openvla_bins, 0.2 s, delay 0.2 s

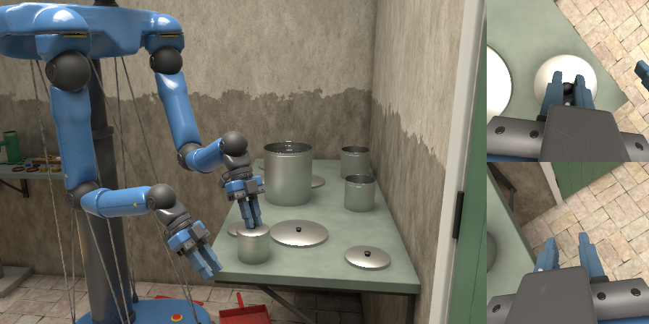R -79 270 1038, 59 80 -14, -53 25 -81, 30. L 28 167 1139, 25 96 -10, -86 17 -49, 16. Base. Camera 584, -3 -96 -28

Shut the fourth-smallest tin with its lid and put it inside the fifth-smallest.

128 128 128 128 128 128 80 134 106 127 128 125 127 1 128 128 128
